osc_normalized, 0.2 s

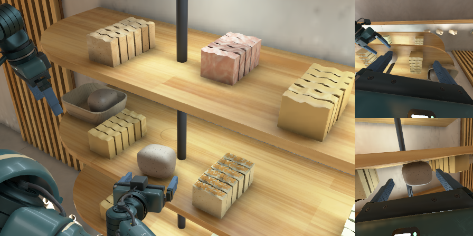R 442 -171 1003, 89 35 -28, -38 92 -7, 110. L 356 69 1193, 19 -15 -97, 28 96 -9, 107. Camera -114 -639 1653, 69 48 -54, 57 -82 0

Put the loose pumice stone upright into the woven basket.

[-0.150, -0.127, -0.061, -0.003, -0.057, 0.007, -1.00, 0.011, -0.079, -0.088, -0.096, -0.092, -0.185, -0.95]
